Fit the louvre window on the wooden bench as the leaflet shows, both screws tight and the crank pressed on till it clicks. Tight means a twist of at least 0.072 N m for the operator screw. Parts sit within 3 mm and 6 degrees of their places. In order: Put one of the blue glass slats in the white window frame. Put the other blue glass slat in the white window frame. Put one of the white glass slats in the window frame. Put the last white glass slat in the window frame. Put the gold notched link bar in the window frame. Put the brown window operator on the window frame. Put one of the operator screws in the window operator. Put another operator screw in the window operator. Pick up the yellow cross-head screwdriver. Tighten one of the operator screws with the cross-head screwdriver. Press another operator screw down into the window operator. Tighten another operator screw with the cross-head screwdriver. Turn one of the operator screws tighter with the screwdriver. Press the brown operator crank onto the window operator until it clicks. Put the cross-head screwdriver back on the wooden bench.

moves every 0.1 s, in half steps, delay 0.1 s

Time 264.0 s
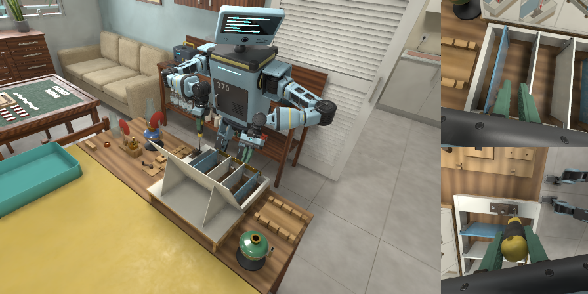C537 R484677524499600500533500594032e438634584 L544693476475584452422512561013e633634505

R500486498500456500500
R502494498500414500500
R502500498500394500500
R500500498500392500500
R502498498500392500500
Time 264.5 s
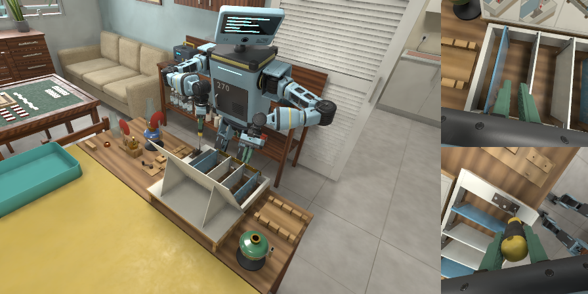C537 R484675523499600500480500598032e438632583 L544693476475584452422512561013e633634505

R502500498500392500500
R502500500500392500500
R502500500500390500500
R502500500500390500500
R502500500500390500500
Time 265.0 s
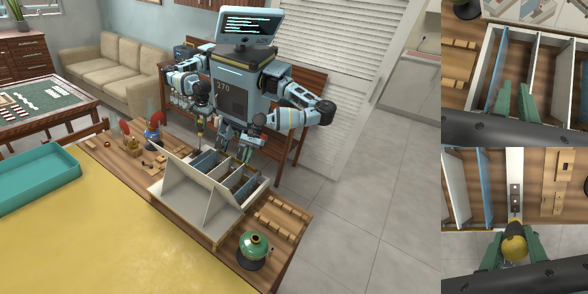C537 R484675523500600499403500524032e438630583 L544693476475584452422512561013e633634505

R502498502500392500500
R502500502500392502500
R502500502500392502500
R502500502502390500500
R500500502502392500500
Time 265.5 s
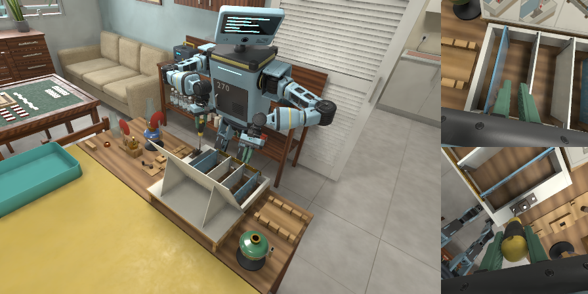C537 R485675523499600498429499430032e438629584 L544693476475584452422512561013e633634505

R498500502500392500500
R499500504500390500500
R501500504500390500500
R500500502500392500500
R498498500502392500500
